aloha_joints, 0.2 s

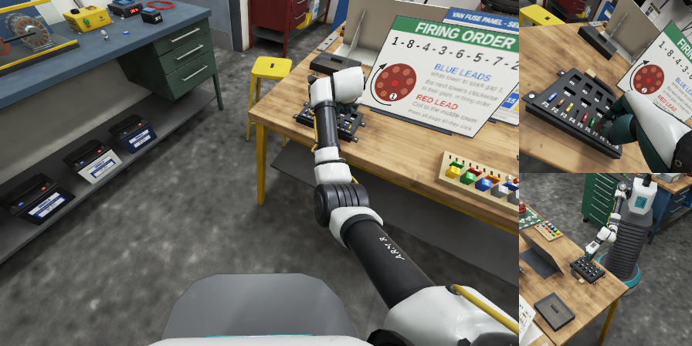R joints 53 -1 64 -22 -79 31, 686 -287 62, 6 -3 -100, 83 -55 7, 0, tips 15 38 124, 16 55 126, 6 43 74, -10 40 66, -21 39 59. Torso joints 301. Base. Camera 100 -3 531, 59 -1 -81, -1 -100 0
[0.930, -0.010, 1.118, -0.386, -1.370, 0.549, 0.00, 0.015, 0.038, 0.124, 0.016, 0.055, 0.126, 0.006, 0.043, 0.074, -0.010, 0.040, 0.066, -0.021, 0.039, 0.059, 0.301, 0.000, 0.000, 0.000]

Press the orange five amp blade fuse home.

[0.911, -0.009, 1.103, -0.384, -1.350, 0.558, 0.00, 0.015, 0.038, 0.125, 0.016, 0.056, 0.125, 0.006, 0.044, 0.074, -0.010, 0.040, 0.066, -0.021, 0.039, 0.059, 0.301, 0.000, 0.000, 0.000]
